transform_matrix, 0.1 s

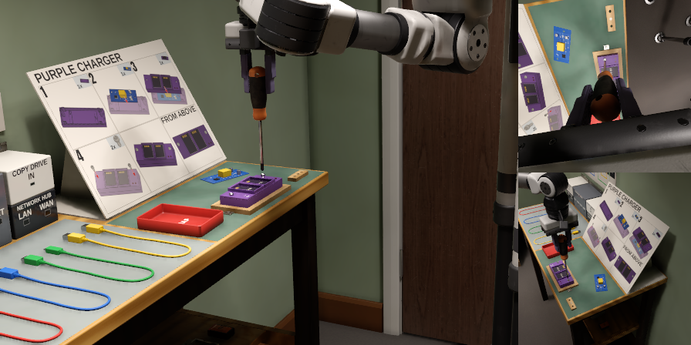R 590 -72 205, 0 0 -100, -97 24 0, 33. Camera 292 1515 518, 18 -94 -29, -98 -18 -5
matrix: -0.238 -0.971 0.003 0.590 -0.971 0.238 0.001 -0.072 -0.002 -0.002 -1.000 0.205; gripper: 0.033

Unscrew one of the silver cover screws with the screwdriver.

matrix: -0.705 -0.710 0.003 0.587 -0.710 0.705 -0.001 -0.071 -0.002 -0.002 -1.000 0.205; gripper: 0.024
